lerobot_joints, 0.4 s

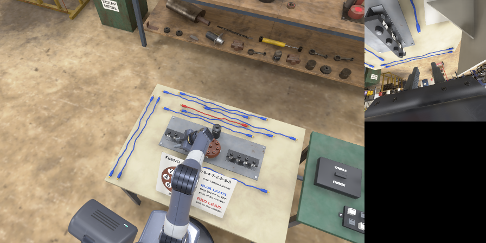R joints -3 35 83 45 72 68, 510 171 242, -8 67 -74, -99 -11 0, 34. Torso joints 539. Base. Camera -7 -110 1529, 44 21 -87, 38 -93 -3
{"j1.pos": -2.7, "j2.pos": 34.9, "j3.pos": 82.8, "j4.pos": 44.6, "j5.pos": 72.4, "j6.pos": 68.2, "grip.pos": 31, "t1.pos": 539.2, "forward.pos": 0.0, "left.pos": 0.0, "turn_left.pos": 0.0}

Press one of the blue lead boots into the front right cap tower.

{"j1.pos": -4.7, "j2.pos": 44.9, "j3.pos": 81.8, "j4.pos": 42.2, "j5.pos": 66.6, "j6.pos": 60.0, "grip.pos": 31, "t1.pos": 539.2, "forward.pos": -0.1, "left.pos": 0.0, "turn_left.pos": 0.0}
